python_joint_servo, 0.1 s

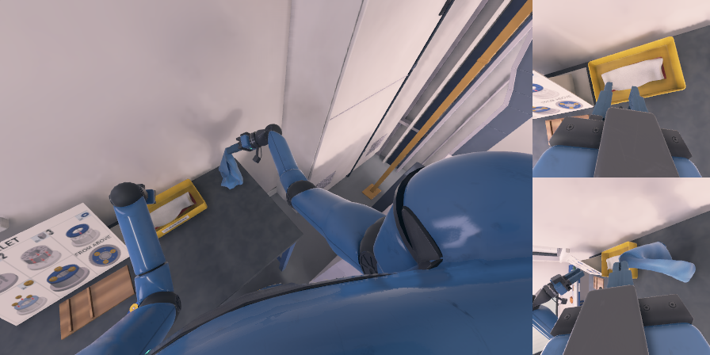R joints 7 38 55 59 -76 -21, 729 -110 262, 36 79 -49, 31 -60 -74, 2. L joints 2 15 105 -8 -88 -15, 618 266 248, 51 16 -84, -12 -96 -26, 32. Torso joints 840. Base. Camera 98 -28 906, 54 -22 -81, -38 -92 0
right.servo_j([0.125, 0.665, 0.960, 1.026, -1.332, -0.364])
right.gripper.move(0.002)
left.servo_j([0.032, 0.257, 1.827, -0.147, -1.531, -0.264])
left.gripper.move(0.032)
torso.move(0.840)
base.move(0.000, 0.000, 0.000)

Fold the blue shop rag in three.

right.servo_j([0.127, 0.651, 0.990, 1.024, -1.342, -0.352])
left.servo_j([-0.034, 0.212, 1.865, -0.190, -1.479, -0.327])
